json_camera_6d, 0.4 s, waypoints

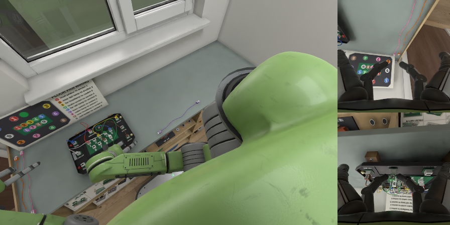R -262 186 678, -20 5 98, -84 50 -20, 126, tips 18 -98 131, 18 104 128, -18 14 146, -18 -21 147. L -613 259 518, -36 12 92, -69 63 -36, 126, tips 18 98 131, 18 -104 128, -18 -21 146, -18 22 146. Base. Camera 727, 0 -49 -87
{"right": {"position": [-0.262, 0.186, 0.678], "rotation": [0.501, 0.864, 0.056, -0.843, 0.501, -0.197], "gripper": 0.126, "thumb": [0.018, -0.098, 0.131], "index": [0.018, 0.104, 0.128], "middle": [-0.018, 0.014, 0.146], "ring": [-0.018, -0.021, 0.147]}, "left": {"position": [-0.613, 0.259, 0.518], "rotation": [0.628, 0.765, 0.143, -0.689, 0.632, -0.355], "gripper": 0.126, "thumb": [0.018, 0.098, 0.131], "index": [0.018, -0.104, 0.128], "middle": [-0.018, -0.021, 0.146], "ring": [-0.018, 0.022, 0.146]}, "base": [0.000, 0.000, 0.000]}

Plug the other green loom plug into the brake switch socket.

{"right": {"position": [-0.262, 0.184, 0.676], "rotation": [0.508, 0.860, 0.052, -0.838, 0.507, -0.200], "gripper": 0.126, "thumb": [0.018, -0.098, 0.131], "index": [0.018, 0.104, 0.128], "middle": [-0.018, 0.011, 0.147], "ring": [-0.018, -0.020, 0.147]}, "left": {"position": [-0.613, 0.260, 0.518], "rotation": [0.627, 0.765, 0.143, -0.689, 0.631, -0.356], "gripper": 0.126, "thumb": [0.018, 0.098, 0.131], "index": [0.018, -0.104, 0.128], "middle": [-0.018, -0.022, 0.146], "ring": [-0.018, 0.022, 0.146]}, "base": [0.000, 0.000, 0.000]}
